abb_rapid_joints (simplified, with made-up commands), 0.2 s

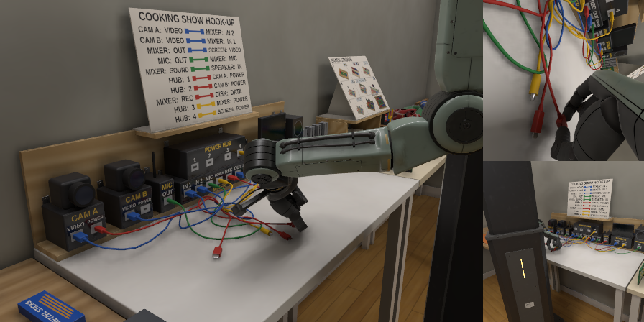R joints 34 -9 90 -47 -96 57, 189 -266 20, -57 13 -81, -22 -98 0, 2, tips 23 41 128, 25 71 130, 8 54 76, -14 52 68. Torso joints 821. Base. Camera 624 500 426, -33 -90 -27, -94 35 -1
MoveAbsJ [34.5,-8.9,89.8,-47.4,-96.2,57.1], v10, fine, tool0;
g_MoveTo 2.5;
Set_thumb [22.6,40.7,127.8];
Set_index [24.9,70.5,130.1];
Set_middle [8.2,54.0,76.2];
Set_ring [-13.6,52.0,67.5];
Set_torso [821.4];
Set_base [0.0,0.0,0.0];

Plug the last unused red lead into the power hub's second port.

g_MoveTo 0.0;
Set_thumb [26.4,62.4,114.9];
Set_index [28.2,50.5,117.7];
Set_middle [8.2,53.3,76.7];
Set_ring [-13.6,52.1,67.6];
Set_base [0.1,0.0,0.0];
